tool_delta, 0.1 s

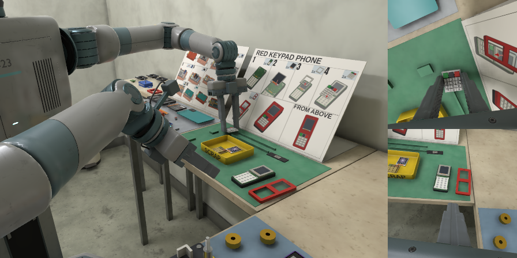R 27 334 575, 62 71 34, 47 0 -88, 0. L 112 400 986, 6 98 -17, 94 0 34, 37. Base. Camera 422, -1 38 93, 100 4 0

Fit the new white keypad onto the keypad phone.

R500500500 L475492478501501516495 B500500500
